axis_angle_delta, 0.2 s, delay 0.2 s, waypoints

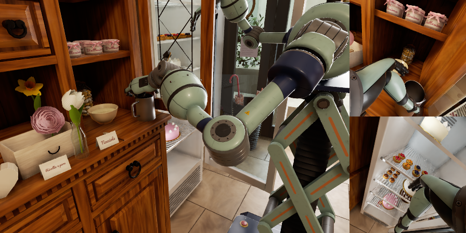R 605 -178 1283, 0 0 -100, 100 0 0, 96, tips 15 -12 123, 21 106 124, 4 106 125, -13 107 122. L 620 284 1057, 48 -62 -62, -79 -61 0, 90, tips 15 6 124, 24 -99 126, 6 -99 126, -10 -40 66. Camera 22 911 1296, 54 -75 -38, -82 -57 -3

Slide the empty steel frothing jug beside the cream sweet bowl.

right position: 0.1 0.0 0.0; rotation: 0.89 -0.28 0.35 0.1
left position: 1.2 -1.6 -2.7; rotation: -0.09 0.00 1.00 0.5; gripper: 8.9; index: 0.0 0.0 0.0; middle: 0.0 0.0 0.0; ring: 0.0 0.0 0.0
